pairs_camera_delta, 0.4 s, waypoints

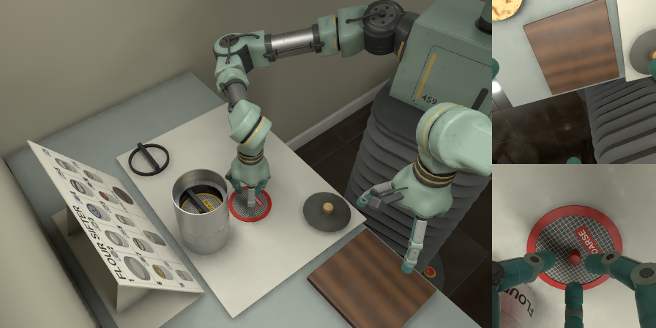R 10 77 1081, 0 64 77, 89 35 -29, 29, tips 0 -28 146, 17 10 145, -17 10 145. L 285 110 761, 0 64 77, -79 -48 39, 142, tips 0 82 147, 71 -41 147, -71 -41 147. Base. Camera 1795, 1 -64 -77

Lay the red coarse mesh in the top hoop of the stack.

R: position x=+0 y=+2 z=+3 rotation rx=-0.1 ry=+0.0 rz=+0.1 grip=-3 thumb thumb_x=+0 thumb_y=+5 thumb_z=+0 index index_x=-1 index_y=-1 index_z=-1 middle middle_x=+1 middle_y=-1 middle_z=-1 | L: position x=+0 y=+0 z=+0 rotation rx=+0.0 ry=-0.1 rz=+0.1 | base forward=+0 left=+0 turn_left=+0.0
